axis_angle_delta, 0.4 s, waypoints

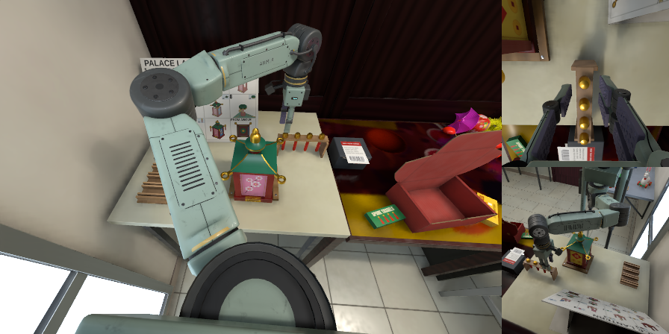R 763 -86 144, 0 0 -100, 100 1 0, 38. Base. Camera 232 5 547, 63 4 -78, 7 -100 0

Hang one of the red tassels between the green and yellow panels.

position: -0.1 -0.1 -3.3
base: 0.0 0.0 0.0
